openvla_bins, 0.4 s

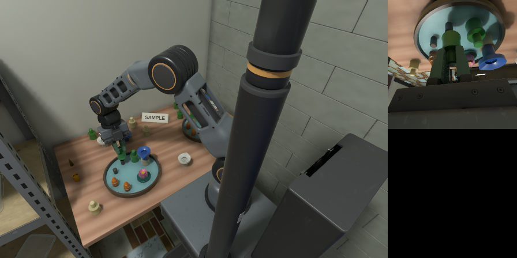R -287 73 827, 11 86 49, 79 -38 49, 15. Base. Camera 704, 4 -76 -65

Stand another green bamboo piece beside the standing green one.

126 135 132 128 128 128 14 128 128 128
